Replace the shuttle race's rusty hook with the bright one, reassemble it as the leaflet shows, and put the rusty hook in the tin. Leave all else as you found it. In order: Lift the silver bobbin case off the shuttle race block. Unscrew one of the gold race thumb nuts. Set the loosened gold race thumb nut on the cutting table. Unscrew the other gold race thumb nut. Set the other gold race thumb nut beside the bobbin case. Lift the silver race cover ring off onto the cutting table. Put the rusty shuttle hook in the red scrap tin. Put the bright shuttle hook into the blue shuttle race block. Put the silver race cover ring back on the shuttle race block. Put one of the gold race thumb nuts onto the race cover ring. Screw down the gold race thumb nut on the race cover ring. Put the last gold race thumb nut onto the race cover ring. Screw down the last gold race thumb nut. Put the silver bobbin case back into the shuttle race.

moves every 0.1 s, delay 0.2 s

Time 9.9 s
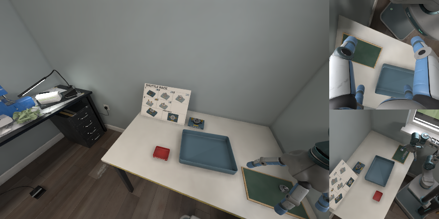C538 R602607283500600500426500567160t500407658i593500658m500593658r407500658e590550213

hold
R500498500
R500492500e500492500
R500485500e500484500
R500478500e500479500
R500473500e501478500
R500472500e501477500
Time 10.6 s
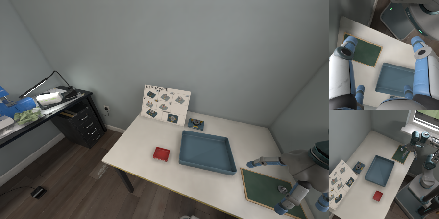C538 R602606283500600500426500567160t500407658i593500658m500593658r407500658e590551213

R500475500e500477500
R500477500e500477500
R500477500e500477500
R500476500e500477500
R500476500e500477500
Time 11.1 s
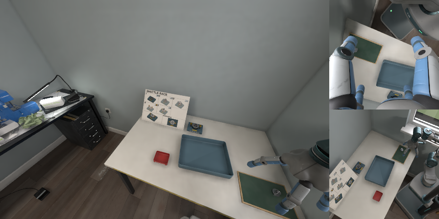C538 R602605283500600500426500567160t500407658i593500658m500593658r407500658e590551213

R500477500e499477501
R500482500e498478501
R500489500e499485501
hold
hold
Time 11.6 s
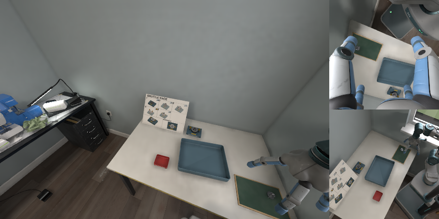C538 R602606283500600500426500567160t500407658i593500658m500593658r407500658e590551213

R500501500
hold
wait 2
B504500507
B512500520
B521501537
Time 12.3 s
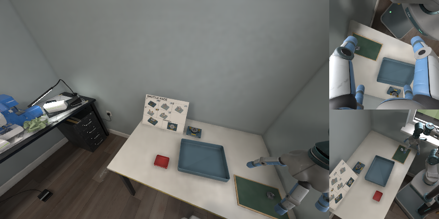C538 R602607283500600500426500567160t500407658i593500658m500593658r407500658e590550213

B529501550
R499500501 B535502560
B539502566
B541503570
R500500501 B541503570
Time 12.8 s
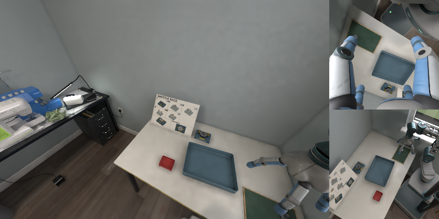C538 R602607283500600500426500567160t500407658i593500658m500593658r407500658e590550214

B539503566
B535502557
B529501546
B521501534
B512501521
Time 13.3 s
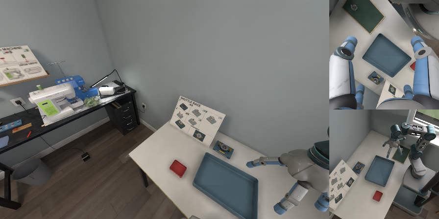C538 R602607283500600500426500567160t500407658i593500658m500593658r407500658e590550213

hold
R500499498
hold
hold
hold
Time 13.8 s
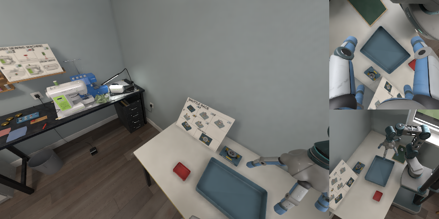C538 R602606283500600500426500567160t500407658i593500658m500593658r407500658e590550214

hold
R501501503t500509500i491500500m500491500r509500500 B500500500
R502502507t500512500i488500500m500488500r512500500e497501507
R505504513500501500500t500511500i489500500m500489500r511500500e490503514
R506506518500502500500t500511499i490500499m500490499r510500499e485504520
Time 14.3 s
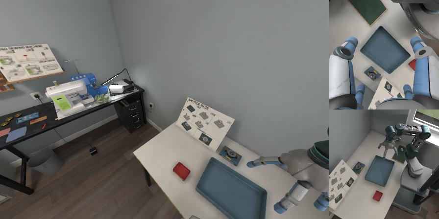C538 R603607284500600500426500567159t500411658i589500658m500589658r411500658e590550214

R507508525500504500500t500511500i489500500m500489500r511500500e489501527
R509509530500506500500t500511500i489500500m500489500r511500500e496498531
R512514535500509499500t500512500i489500500m500489500r511500500e502496536
R513519540500512499500t500512500i489500500m500489500r511500500
R513522542500514499500t500511500i489500500m500489500r511500500
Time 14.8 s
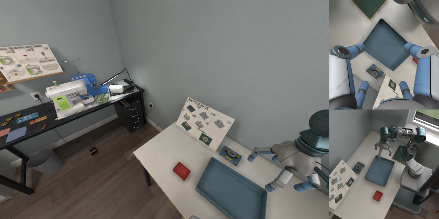C538 R607612296499600500431500572124t500429658i572500658m500572658r428500658e586550226

R514524541501516499500t500512500i489500500m500489500r511500500
R514525540501517499500t500512500i489500500m500489500r511500500
R513526540501517499500t500512500i489500500m500489500r511500500
R512527540501517499500t500511500i488500500m500488500r512500500
R512529538501517499500t500505500i488500500m500488500r512500500
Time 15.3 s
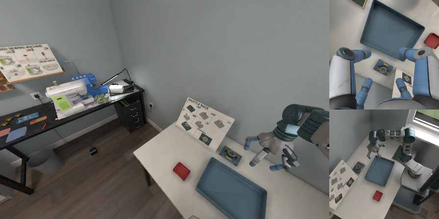C538 R614624317499600499453501588090t500448658i557500658m500557658r443500658e590550248

R513530537501517499500i498500499m500498499r502500499
R513531537501516499500t500507498i492500498m500492498r508500498
R512533536502516499500t500503499i496500499m500496499r504500499
R511535534502515500500t500507498i488500498m500488498r512500498
R510537532501513500500t500497501i499500501m500499501r501500501
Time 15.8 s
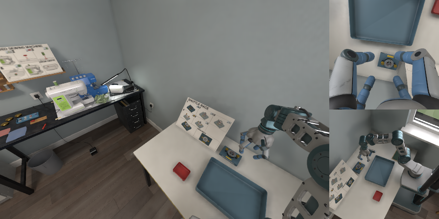C538 R620639336500600499481501598069t500458657i545500657m500545657r455500657e594555270

R510538530501512499500t500497501
R509538527501509499500i504500501m500504501r496500501
R508537523501506499500
R506535518
R505532514
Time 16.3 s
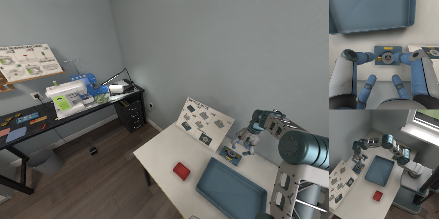C538 R625659352500600499501501600067t500457657i542500657m500542657r458500657e599566289

R503528510501501500500
R502524507
R501519504
R501515501
R501510500
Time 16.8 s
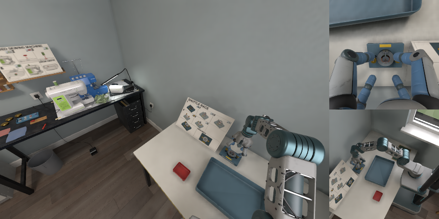C538 R627674358500600499504501600068t500456657i543500657m500543657r457500657e602576298

R500507500
hold
R500501500
hold
hold
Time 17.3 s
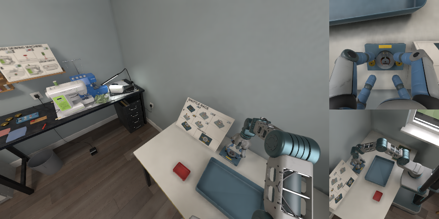C538 R627678358500600500504500600068t500456657i543500657m500543657r457500657e603578300

R500502500
R499504501
R498508501
R498511501
R498515501
R499518501
R500517500
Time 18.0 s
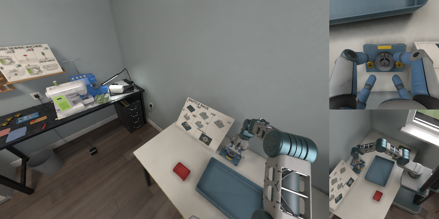C538 R627681358500600500504500600068t500456657i543500657m500543657r457500657e603580301

R500514500
R500509500
R499506500
R500503500
hold
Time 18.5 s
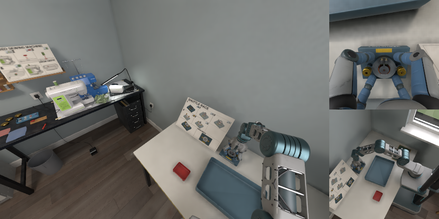C538 R627689359500600500504500600068t500456657i543500657m500543657r457500657e603584303

hold
Rt500505500i495500500m500495500r505500500
hold
Rt500505500
Rt500505500i496500500m500496500r505500500
Rt500505500i496500500m500496500r504500500
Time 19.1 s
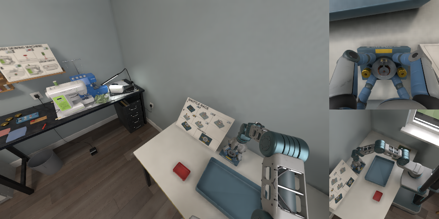C538 R627690359500600500504500600060t500461657i539500657m500539657r461500657e604584304

Rt500502500i496500500m500496500r504500500
Ri499500500m500499500r501500500
Rt500510496i486500495m500486495r514500495
Rt500520492i472500488m500473488r528500488
Rt500526488i463500481m500463481r537500481
hold
Rt500524490m500465482
hold
